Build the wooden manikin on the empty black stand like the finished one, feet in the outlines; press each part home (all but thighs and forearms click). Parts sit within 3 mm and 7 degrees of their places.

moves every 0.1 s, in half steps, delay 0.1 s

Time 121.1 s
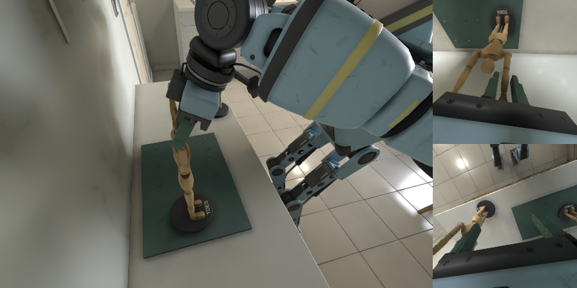C544 R520569438499600501513501401110e508549506 L482568319459591499501500400026e569540284

hold
L500478500
L500452500
L500426500
L502414500e491460519
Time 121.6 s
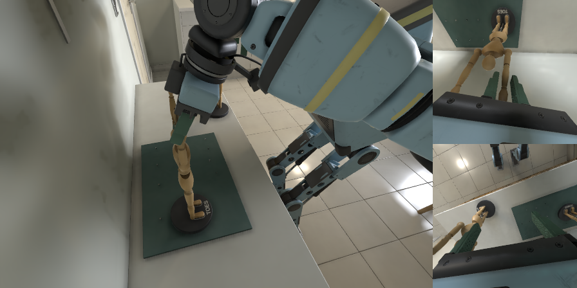C544 R520569438499600501513501401110e508549506 L482562318459591499501500400026e568536286

L510422503
L524440505
L555462513
L585482517500500500534
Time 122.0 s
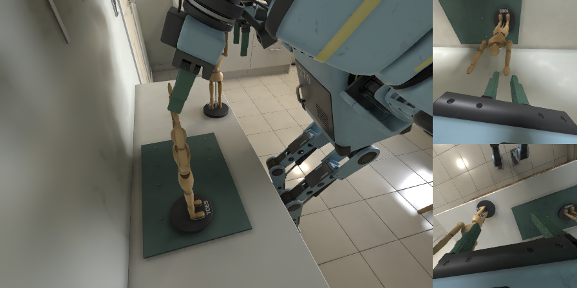C544 R520569438499600501513501401110e508549506 L485546320459591499501500400026e570531287

L593496520
L583508517e548512477
L565516516e541512481
L547520511
